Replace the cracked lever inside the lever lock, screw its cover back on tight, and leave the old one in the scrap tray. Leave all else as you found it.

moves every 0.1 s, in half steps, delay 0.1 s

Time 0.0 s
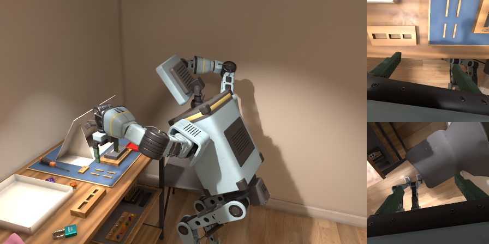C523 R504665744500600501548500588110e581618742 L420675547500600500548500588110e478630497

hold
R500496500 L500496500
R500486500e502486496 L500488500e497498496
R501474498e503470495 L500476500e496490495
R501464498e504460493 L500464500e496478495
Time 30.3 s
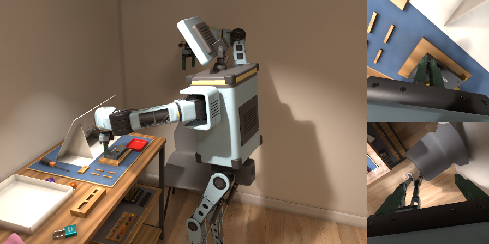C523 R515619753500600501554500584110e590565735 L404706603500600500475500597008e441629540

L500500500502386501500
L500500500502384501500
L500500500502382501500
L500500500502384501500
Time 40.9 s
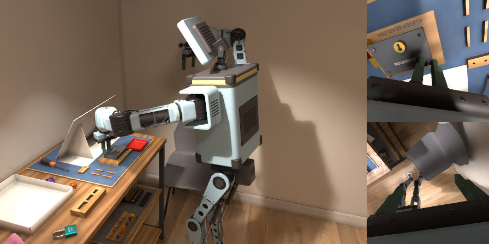C523 R515619753500600500554500584110e590565735 L404705604500600500421500439016e441630540

L500500500498616499500
L500500500498618499500
L500500500498618499500
L500500500498616499500e500492500
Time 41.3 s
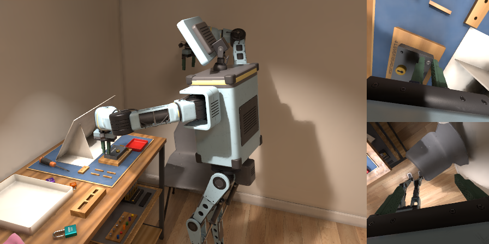C523 R515619753500600501554500584110e590565735 L404705604500600499403500523016e441629540

L500500500500616500500
L500498500500616500500
L500500500497614501500
L500500500497612501500
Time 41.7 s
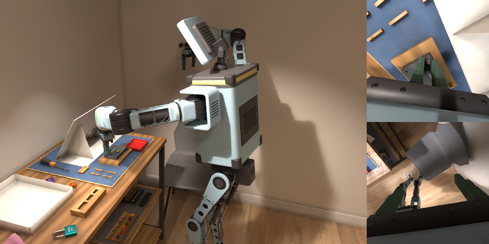C523 R515619753500600500554500584110e590565735 L404705604500600500457500590016e441629540

L500500500498612499500
L500500500498610499500e499494502
L500500500498600499500
L499500502500586500484
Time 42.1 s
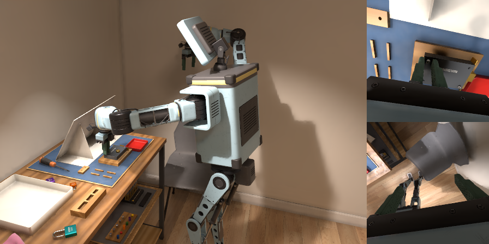C523 R515619753500600501554500584110e590565735 L404705603500600500540500592016e441628540

L500502500500556500500
hold
hold
hold
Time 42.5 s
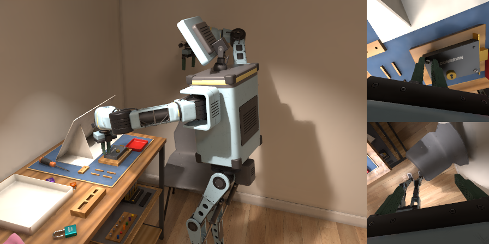C523 R515619753500600500554500584110e590565735 L404705604500600501575500567016e441628540

hold
hold
hold
L500500500500498500500
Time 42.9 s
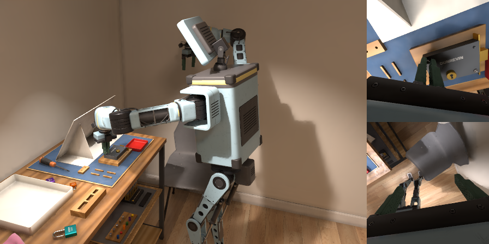C523 R515619753500600501554500584110e590565735 L404705604500600501574500567007e441628540

L500500500500462500500
L500500500500414500500
L500500500502390501500e499498502
L500500500502386501500
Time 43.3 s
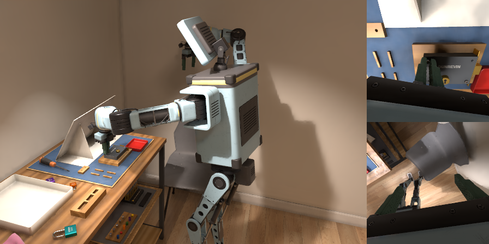C523 R515619753500600501554500584110e590565735 L404705604500600500540500592007e441628540

L500500500503386499500
L500500500503386499500
L500500500502386501500
L501500498502384501500e500498500
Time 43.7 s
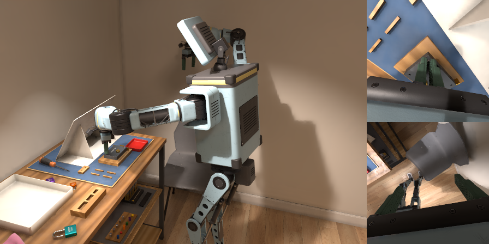C523 R515619753500600500554500584110e590565735 L404705604500600500455500589007e441629540

L501500498503384499500
L501500498503386499500
L501500498500386500500
L501500498500384500500
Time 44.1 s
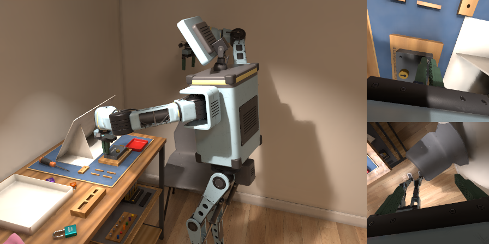C523 R515619753500600500554500584110e590565735 L404705604500600500403500522007e441629540

L501500498502384501500e499498497
L503500499502386501500
L503500499503386499500
L503500499503386499500
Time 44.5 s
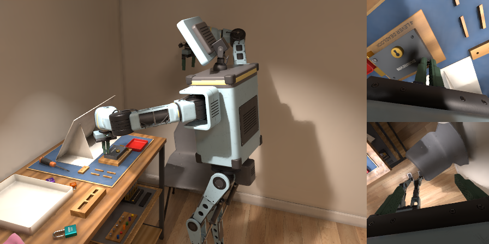C523 R515619753500600500554500584110e590565735 L404705604500600500421500439007e441630540

L503500499501386498500
L503500499501384498500e499498502
L503500499500384500500
L502500501500386500500
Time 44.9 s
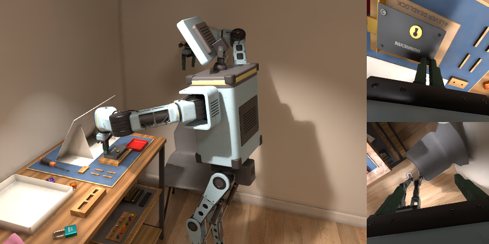C523 R515619753500600500554500584110e590565735 L404705604500600500497500400008e441630540

L502500501503398499500
L502500501503412499500
L502500501501444498500
L502500501500480500500
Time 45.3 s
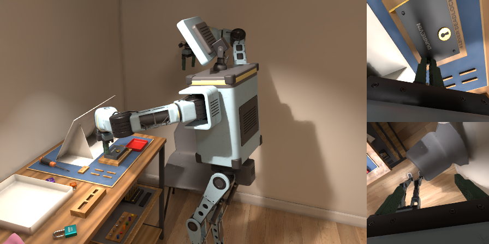C523 R515619753500600501554500584110e590565735 L404705604500600500564500423008e441631540

hold
hold
L502498501
L502494501
L502492501
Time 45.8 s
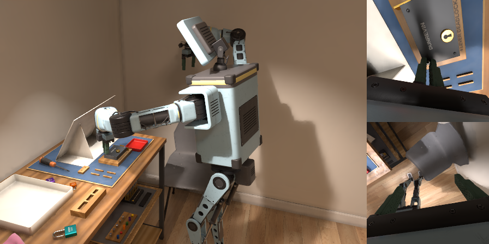C523 R515619753500600501554500584110e590565735 L404705604500600500567500426008e441631540

L502492501
L500492500
hold
hold
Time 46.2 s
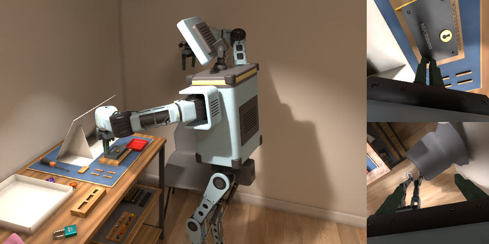C523 R515619753500600501554500584110e590565735 L404703604500600500567500425008e441631539

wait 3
L501502498
hold
L498502499
hold
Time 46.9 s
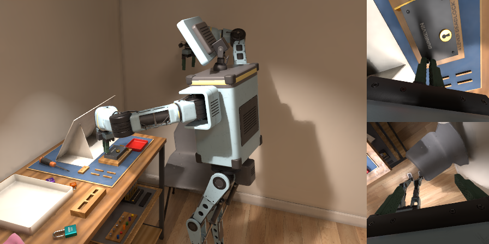C523 R515619753500600501554500584110e590565735 L404704603500600500567500425008e441631539

hold
L500486500
L497474496e500482496
L482476482
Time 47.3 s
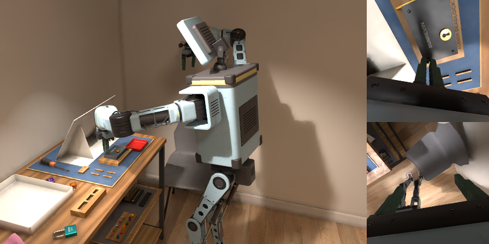C523 R515619753500600500554500584110e590565735 L404702603500600500567500425008e441631539

L465486467502500501500
L449496449504500502500
L441500443
L449508449501500503500
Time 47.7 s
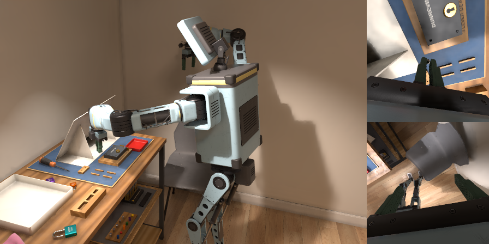C523 R515619753500600500554500584110e590565735 L395699595499600502566502425008e442628536

L461514462501500503500
L470518471
L473522475501500503500
L475528478501500503500
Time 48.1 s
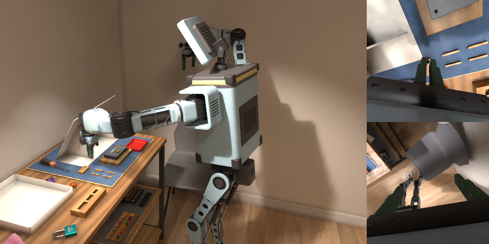C523 R515619753500600501554500584110e590565735 L387702586498600503566503425008e443629535

L477528479502500501500
L480526481502500501500
L484522483
L489512490
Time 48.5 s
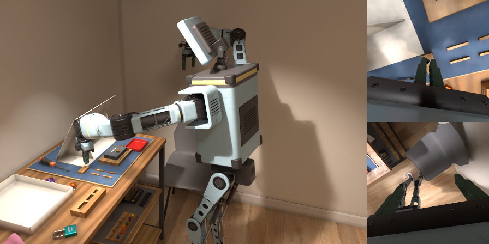C523 R515619753500600501554500584110e590565735 L382709582497600504566505425008e443632536

hold
hold
hold
L500502500
L501506498
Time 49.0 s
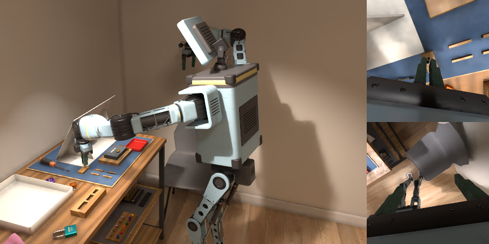C523 R515619753500600501554500584110e590565735 L381709581497600504566505425008e443633536

L499510497
L499510497
L500508500
L500508500
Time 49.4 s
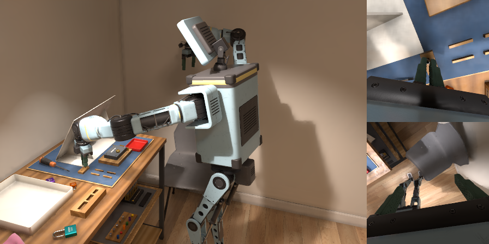C523 R515619753500600500554500584110e590565735 L381711580497600504566505425008e443633536

L500508500
L500508500
L500508500
L500508500
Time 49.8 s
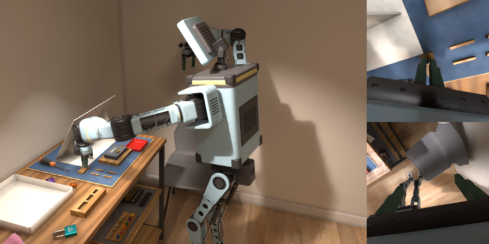C523 R515619753500600501554500584110e590565735 L381713580497600504566505425008e443634537

hold
L500502500
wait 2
L500500500500500500510
hold
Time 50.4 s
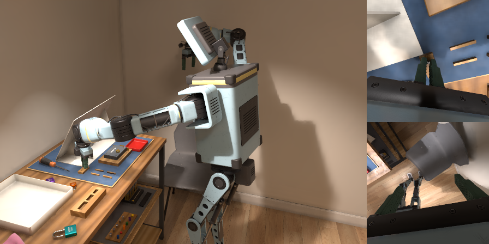C523 R515619753500600501554500584110e590565735 L381714580497600504566505425008e443635537

hold
hold
L500494500
L502482501500504500500
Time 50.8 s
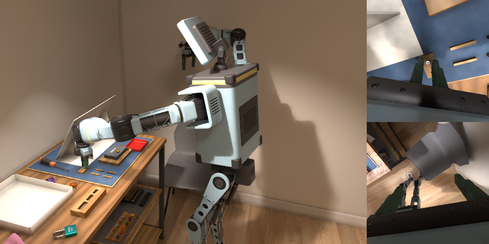C523 R515619753500600501554500584110e590565735 L381714580497600504566505425018e443635537

L508474506499522502500
L520474513498548504500
L531476518496572503500
L536474523495588502500e502482487
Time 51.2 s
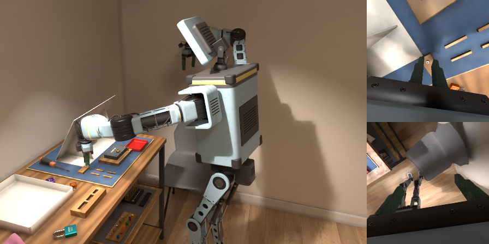C523 R515619753500600500554500584110e590565735 L384709582496600504545505411018e443632535

L539470525495596502500e501480489
L539470525495598502500e504484488
L538474526496598503500e502488492
L536482525496598500500
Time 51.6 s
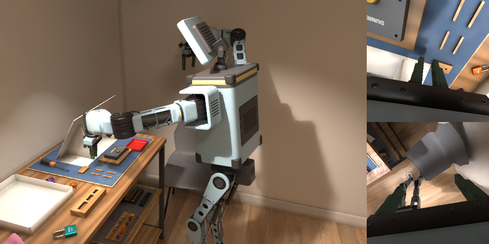C523 R515619753500600500554500584110e590565735 L393702588497600503473502404018e444629532

L534488526496598500500
L531494527496598503500
L531498527496598503500
L530500529496598500500
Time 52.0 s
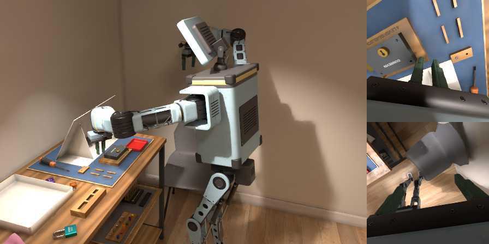C523 R515619753500600500554500584110e590565735 L400700594497600503414499448018e444628531

L528500528496598500500
L528500528496598503500e495494511
L530500529497598501500e494492512
L530500529496598500500
